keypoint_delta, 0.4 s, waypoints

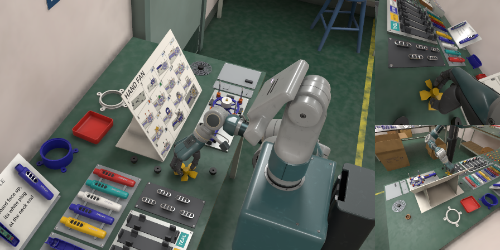R 56 1192 942, 0 100 0, -90 0 -43, 31, tips 15 24 124, 24 70 125, 6 71 125, -10 40 66, -22 39 60. Base. Camera 1963, 4 72 69, 100 -5 0

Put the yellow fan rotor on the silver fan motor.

R500500500491500496508500504t500504500i500494500m500496500r500500500l501500499 B500500500
